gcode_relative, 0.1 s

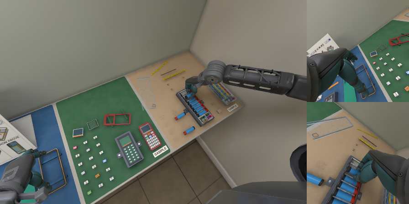R 407 -373 873, -30 -1 -95, 95 -4 -30, 4, tips 16 34 125, 16 61 126, 7 45 62, -11 43 56. L 368 312 980, 0 1 -100, -100 0 0, 96, tips 15 12 123, 21 -106 124, 4 -106 125, -13 -107 122. Base. Camera 184 50 1499, 39 -30 -87, -51 -86 7

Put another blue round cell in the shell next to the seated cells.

T1 G91 G1 X-2.1 Y0.1 Z-2.2 A-1.0 B0.2 C-0.1 S0.0
